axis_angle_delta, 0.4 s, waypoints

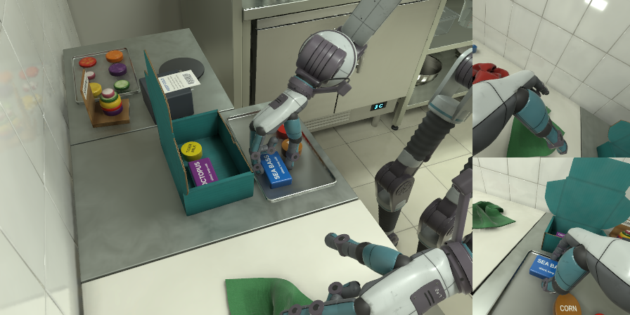R 629 -87 28, 16 29 -94, 97 -24 9, 31, tips 22 22 153, 22 93 155, 9 54 92. L 797 227 168, 34 -77 -54, -91 -41 1, 83, tips 21 14 152, 22 -125 154, 8 -54 93. Base. Camera 1026 397 670, -37 -60 -71, -85 53 -1

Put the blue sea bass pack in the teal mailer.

right position: 0.1 0.0 3.3; rotation: -0.56 -0.68 0.47 0.4; gripper: 1.5; thumb: 0.0 1.1 -0.1; index: 0.1 -1.2 -0.2; middle: 0.0 -0.1 -0.4
left position: 0.1 0.0 0.0; gripper: 8.3; thumb: 0.0 0.0 0.0; index: 0.0 -0.4 -0.2; middle: 0.0 0.0 0.1
base: 0.0 0.0 0.0
